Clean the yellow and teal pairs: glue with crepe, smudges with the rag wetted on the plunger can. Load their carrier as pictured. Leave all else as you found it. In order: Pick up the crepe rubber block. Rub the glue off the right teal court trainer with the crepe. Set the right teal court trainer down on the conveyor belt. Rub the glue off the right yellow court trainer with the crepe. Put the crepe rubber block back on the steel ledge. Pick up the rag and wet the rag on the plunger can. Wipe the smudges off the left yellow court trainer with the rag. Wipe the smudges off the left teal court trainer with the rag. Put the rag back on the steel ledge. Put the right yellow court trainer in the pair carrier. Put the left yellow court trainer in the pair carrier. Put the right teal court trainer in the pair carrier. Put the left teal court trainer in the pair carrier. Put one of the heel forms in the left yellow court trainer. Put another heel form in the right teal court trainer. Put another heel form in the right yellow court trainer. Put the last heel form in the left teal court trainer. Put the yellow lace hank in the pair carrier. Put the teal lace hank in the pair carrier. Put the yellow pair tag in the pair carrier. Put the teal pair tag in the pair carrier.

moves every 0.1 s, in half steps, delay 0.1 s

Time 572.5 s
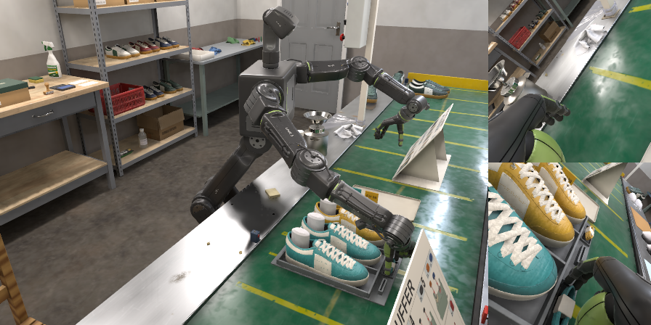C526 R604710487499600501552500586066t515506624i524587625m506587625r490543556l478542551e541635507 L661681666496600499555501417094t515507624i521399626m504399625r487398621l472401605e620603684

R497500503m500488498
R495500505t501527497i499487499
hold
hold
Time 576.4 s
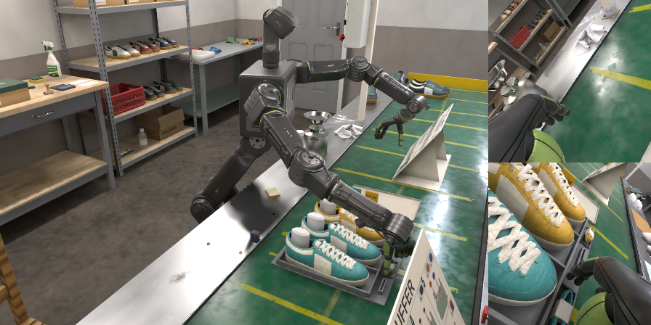C526 R604710489499600501551500586082t515498624i524596625m506596625r490540566l479539560e539635506 L661681666496600499555501417094t515507624i521399626m504399625r487398621l472401605e620603684

R499496504
hold
R497496503
hold
hold
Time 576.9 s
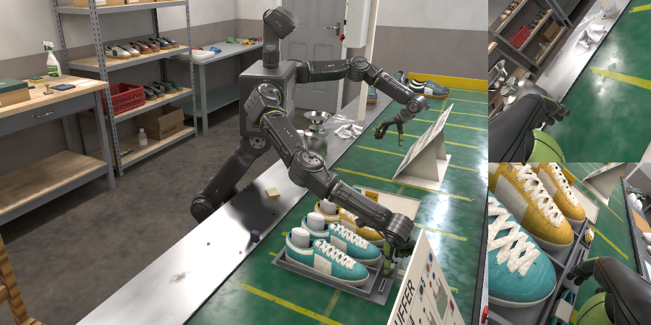C526 R604710489499600501551500586082t515498624i524596625m506596625r490540566l479539560e538635506 L661681666496600499555501417094t515507624i521399626m504399625r487398621l472401605e620603684

R502474509499500498500t500496500i500504500m500504500
R508454518
R524460545m500503500
R544480574
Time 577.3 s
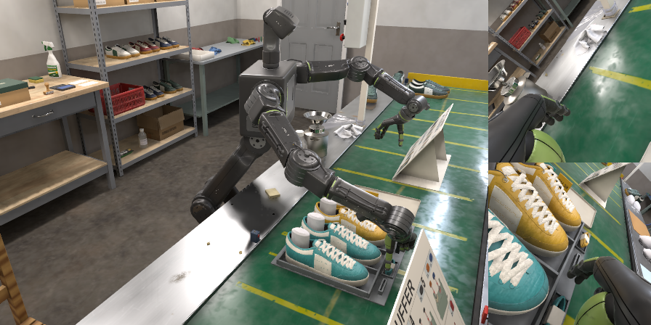C526 R607704493500600500552500586090t515494624i524600625m506599626r490540566l479539560e535633503 L661681666496600499555501417094t515507624i521399626m504399625r487398621l472401605e620603684

R556490592e521498507
R558490594
R558490594
R556492592
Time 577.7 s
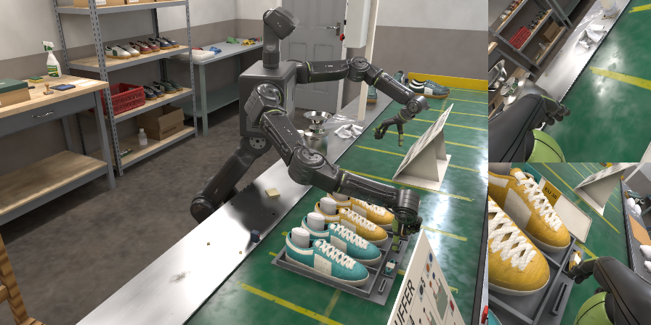C526 R620702513499600499552501586090t515494624i524600625m506599626r490540566l479539560e540633505 L661681666496600499555501417094t515507624i521399626m504399625r487398621l472401605e620603684

R553498587
R549502580500500498500
R539506567e541506526
R529506552e536502521
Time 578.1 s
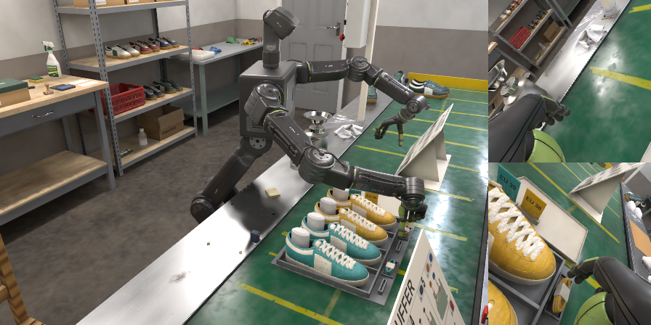C526 R630703530500600500551500586090t515494624i524600625m506599626r490540566l479539560e548635511 L661681666496600499555501417094t515507624i521399626m504399625r487398621l472401605e620603685

R514502528
hold
hold
R498498500
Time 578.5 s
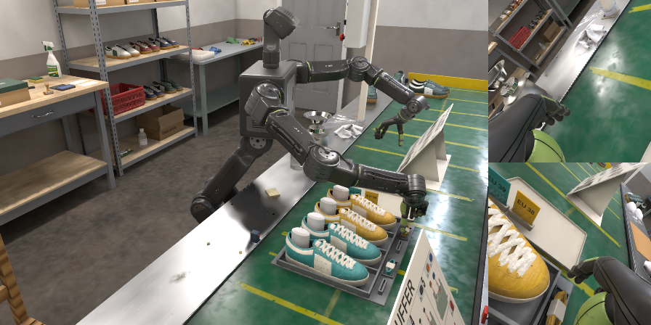C526 R632704533500600499552500586090t515494624i524600625m506599626r490540566l479539560e550635512 L661681666496600499555501417094t515507624i521399626m504399625r487398621l472401605e620603685

hold
R496498499
R485502486502500500500
R476506474
R477508476
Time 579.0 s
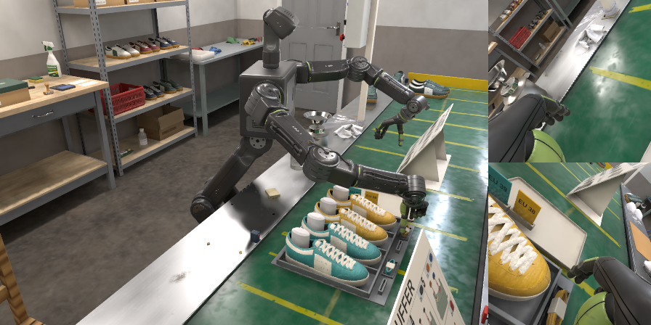C526 R631704531500600500552500586090t515494624i524600625m506599626r490540566l479539560e548635511 L661681666496600499555501417094t515507624i521399626m504399625r487398621l472401605e620603685

R486508488
hold
hold
hold
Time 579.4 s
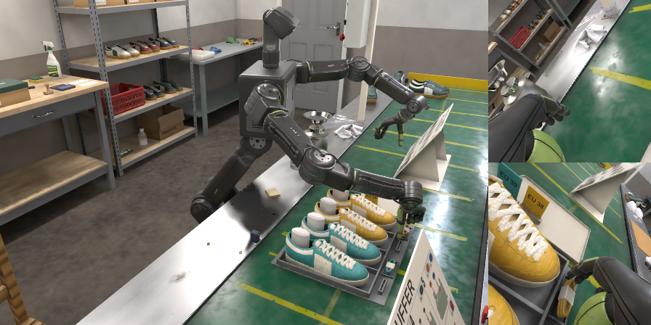C526 R628706528500600501552499586090t515494624i524600625m506599626r490540566l479539560e547636510 L661681666496600499555501417094t515507624i521399626m504399625r487398621l472401605e620603685

hold
R498500500
hold
R498500500
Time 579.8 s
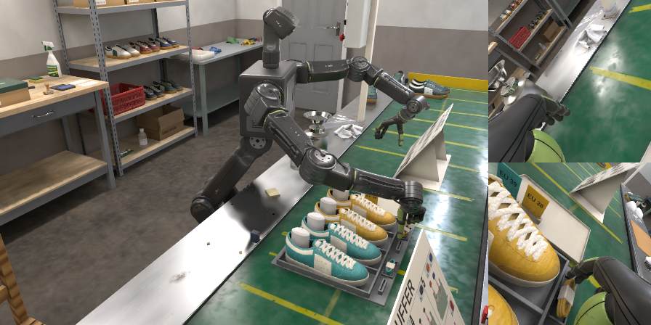C526 R628707528500600501551500586090t515494624i524600625m506599626r490540566l479539560e547636511 L661681666496600499555501417094t515507624i521399626m504399625r487398621l472401605e620603685

R500500500
hold
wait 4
R498498500
hold
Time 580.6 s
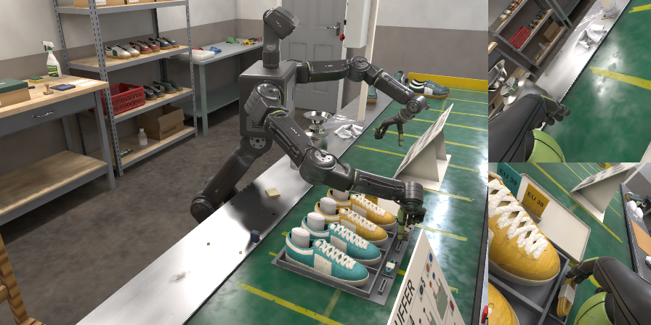C526 R629707528500600501551500586090t515494624i524600625m506599626r490540566l479539560e548636511 L661681666496600499555501417094t515507624i521399626m504399625r487398621l472401605e620603685

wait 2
R498498501
hold
R498500501
hold
R498500500
